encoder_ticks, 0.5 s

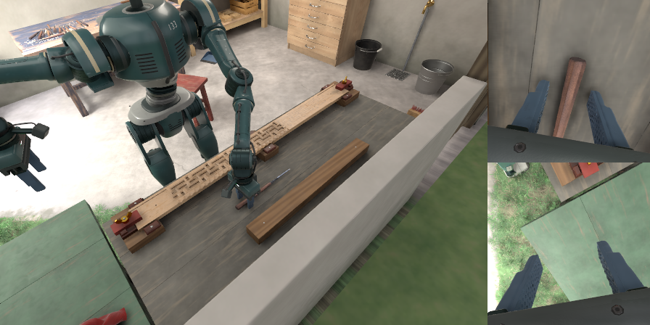R joints 53 106 -45 114 103 -94 117, 294 -482 1095, -1 1 -100, 97 -25 -2, 63. L joints 67 -10 -85 32 70 -76 133, 551 -26 818, -1 0 -100, -100 0 1, 45. Torso joints 449. Base. Camera 985 -345 1576, -55 41 -73, 65 76 -6
2647,3255,1536,3348,3225,973,3377,63,2810,1937,1085,2410,2846,1182,3561,45,449,0,0,2048

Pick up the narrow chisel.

2647,3255,1536,3348,3224,973,3377,63,2810,1936,1086,2410,2845,1182,3564,0,449,0,0,2048
